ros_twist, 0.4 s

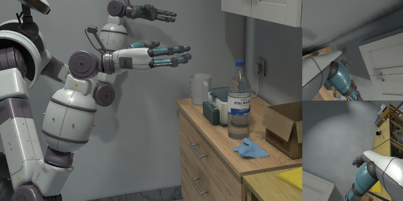R 607 -483 476, 91 40 7, 40 -91 -8, 119, tips 21 -13 152, 34 127 154, 9 130 155. L 770 297 502, 43 -90 4, -83 -38 40, 119, tips 22 13 152, 30 -129 154, 6 -130 154. Camera 332 -1609 699, 17 93 -31, 98 -20 -6

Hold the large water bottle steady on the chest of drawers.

right_twist: {linear: {x: 0.144, y: 0.106, z: -0.019}, angular: {x: -0.15, y: 0.52, z: 0.12}}
right_gripper: {position: 0.091}
right_thumb: {thumb_x: 0.000, thumb_y: 0.035, thumb_z: 0.001}
right_index: {index_x: 0.000, index_y: -0.035, index_z: 0.001}
right_middle: {middle_x: 0.000, middle_y: -0.034, middle_z: 0.000}
left_twist: {linear: {x: 0.079, y: -0.126, z: -0.106}, angular: {x: 0.14, y: -0.10, z: -0.07}}
left_gripper: {position: 0.110}
left_thumb: {thumb_x: 0.000, thumb_y: -0.013, thumb_z: 0.003}
left_index: {index_x: 0.000, index_y: 0.006, index_z: 0.001}
left_middle: {middle_x: 0.000, middle_y: 0.001, middle_z: 0.000}
